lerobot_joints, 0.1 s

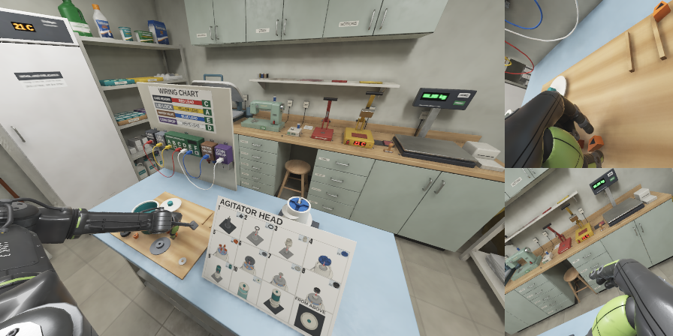R joints 66 104 -47 113 -58 37 -122, 441 -365 470, 40 83 -38, 90 -44 -4, 96, tips 15 -12 123, 21 106 124, 4 106 125, -13 107 122, -28 104 102. L joints 83 83 -121 104 28 -51 80, 392 532 31, -10 21 -97, -88 -47 -1, 13, tips 15 -27 124, 15 -67 126, 7 -43 74, -10 -40 66, -21 -39 59. Torso joints 458. Base. Camera 103 37 649, 77 35 -53, 41 -91 0
{"right_j1.pos": 66.2, "right_j2.pos": 104.0, "right_j3.pos": -47.4, "right_j4.pos": 113.2, "right_j5.pos": -57.8, "right_j6.pos": 36.6, "right_j7.pos": -121.6, "right_grip.pos": 100, "right_thumb_x.pos": 14.9, "right_thumb_y.pos": -12.0, "right_thumb_z.pos": 123.1, "right_index_x.pos": 21.1, "right_index_y.pos": 105.6, "right_index_z.pos": 124.2, "right_middle_x.pos": 3.9, "right_middle_y.pos": 106.3, "right_middle_z.pos": 125.3, "right_ring_x.pos": -12.5, "right_ring_y.pos": 106.7, "right_ring_z.pos": 121.6, "right_little_x.pos": -28.1, "right_little_y.pos": 104.4, "right_little_z.pos": 102.2, "left_j1.pos": 82.8, "left_j2.pos": 83.4, "left_j3.pos": -120.7, "left_j4.pos": 103.9, "left_j5.pos": 27.8, "left_j6.pos": -50.9, "left_j7.pos": 80.5, "left_grip.pos": 14, "left_thumb_x.pos": 14.6, "left_thumb_y.pos": -27.0, "left_thumb_z.pos": 124.4, "left_index_x.pos": 15.3, "left_index_y.pos": -66.8, "left_index_z.pos": 125.6, "left_middle_x.pos": 6.5, "left_middle_y.pos": -43.5, "left_middle_z.pos": 74.4, "left_ring_x.pos": -9.8, "left_ring_y.pos": -40.3, "left_ring_z.pos": 65.9, "left_little_x.pos": -21.3, "left_little_y.pos": -39.3, "left_little_z.pos": 59.4, "t1.pos": 458.2, "forward.pos": 0.0, "left.pos": 0.0, "turn_left.pos": 0.0}

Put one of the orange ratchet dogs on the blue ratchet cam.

{"right_j1.pos": 66.2, "right_j2.pos": 104.0, "right_j3.pos": -47.5, "right_j4.pos": 113.2, "right_j5.pos": -57.8, "right_j6.pos": 36.6, "right_j7.pos": -121.7, "right_grip.pos": 100, "right_thumb_x.pos": 14.9, "right_thumb_y.pos": -12.0, "right_thumb_z.pos": 123.1, "right_index_x.pos": 21.1, "right_index_y.pos": 105.6, "right_index_z.pos": 124.3, "right_middle_x.pos": 3.9, "right_middle_y.pos": 106.3, "right_middle_z.pos": 125.3, "right_ring_x.pos": -12.6, "right_ring_y.pos": 106.7, "right_ring_z.pos": 121.6, "right_little_x.pos": -28.1, "right_little_y.pos": 104.3, "right_little_z.pos": 102.2, "left_j1.pos": 82.4, "left_j2.pos": 83.2, "left_j3.pos": -120.8, "left_j4.pos": 103.7, "left_j5.pos": 27.3, "left_j6.pos": -50.7, "left_j7.pos": 81.1, "left_grip.pos": 14, "left_thumb_x.pos": 14.7, "left_thumb_y.pos": -26.6, "left_thumb_z.pos": 124.7, "left_index_x.pos": 15.2, "left_index_y.pos": -67.1, "left_index_z.pos": 125.7, "left_middle_x.pos": 6.5, "left_middle_y.pos": -43.4, "left_middle_z.pos": 74.4, "left_ring_x.pos": -9.8, "left_ring_y.pos": -40.3, "left_ring_z.pos": 65.8, "left_little_x.pos": -21.1, "left_little_y.pos": -39.3, "left_little_z.pos": 59.5, "t1.pos": 458.2, "forward.pos": 0.0, "left.pos": 0.0, "turn_left.pos": 0.0}
